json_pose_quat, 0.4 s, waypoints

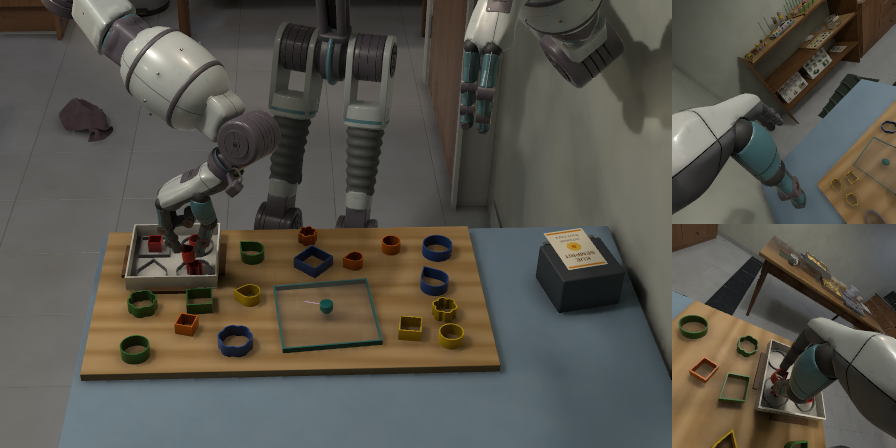R 682 -58 883, 0 0 -100, 9 -100 0, 8, tips 22 37 153, 24 77 155, 9 55 82. L 714 442 1280, 0 0 -100, -100 0 0, 119, tips 21 13 152, 30 -130 154, 6 -130 154. Base. Camera 2160 613 2077, -79 -21 -58, -27 96 1
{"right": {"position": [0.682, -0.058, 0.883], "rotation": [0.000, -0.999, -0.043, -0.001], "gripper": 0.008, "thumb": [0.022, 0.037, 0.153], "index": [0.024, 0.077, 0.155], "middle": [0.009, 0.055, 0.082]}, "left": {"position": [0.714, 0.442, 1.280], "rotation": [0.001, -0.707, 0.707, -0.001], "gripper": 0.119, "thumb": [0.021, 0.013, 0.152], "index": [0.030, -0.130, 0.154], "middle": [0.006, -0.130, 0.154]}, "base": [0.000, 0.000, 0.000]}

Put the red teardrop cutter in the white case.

{"right": {"position": [0.685, -0.119, 0.881], "rotation": [-0.004, -0.987, 0.161, 0.007], "gripper": 0.000, "thumb": [0.022, 0.043, 0.152], "index": [0.025, 0.071, 0.154], "middle": [0.009, 0.054, 0.082]}, "left": {"position": [0.714, 0.441, 1.279], "rotation": [0.000, -0.707, 0.707, -0.001]}}
